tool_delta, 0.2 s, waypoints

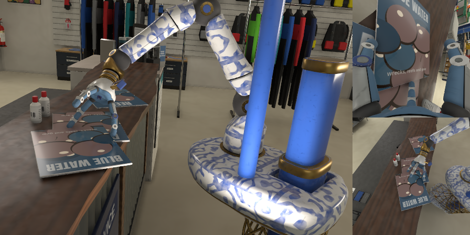R -235 316 874, -23 61 -76, -92 -39 -4, 142, tips 0 -83 146, 71 41 147, -71 43 146. Camera 366, 2 31 95, 100 -8 0

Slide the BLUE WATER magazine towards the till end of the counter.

R530512544503504497500t500501500i500500500m502495502
